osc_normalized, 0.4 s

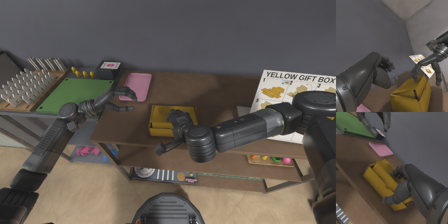R 386 -18 923, 29 9 -95, 91 29 30, 77, tips 15 1 124, 21 92 126, 4 93 125, -12 93 122, -27 93 108. L 445 142 1009, 10 -90 -42, -41 35 -84, 24, tips 15 -27 124, 21 -66 125, 4 -66 125, -13 -67 122, -28 -69 109. Base. Head 0 49. Camera 83 2 1395, 63 0 -77, 1 -100 0

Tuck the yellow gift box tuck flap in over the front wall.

[-0.019, 0.002, -0.142, -0.054, 0.191, -0.001, -0.57, 0.000, 0.000, 0.000, 0.000, 0.000, 0.000, 0.000, 0.000, 0.000, 0.000, 0.000, 0.000, 0.000, 0.000, 0.000, -0.082, 0.109, 0.124, 0.408, 0.121, 0.144, 0.51, 0.000, 0.000, 0.000, 0.000, 0.000, 0.000, 0.000, 0.000, 0.000, 0.000, 0.000, 0.000, 0.000, 0.000, 0.000, 0.000, 0.000, 0.000, 0.000, 0.000]
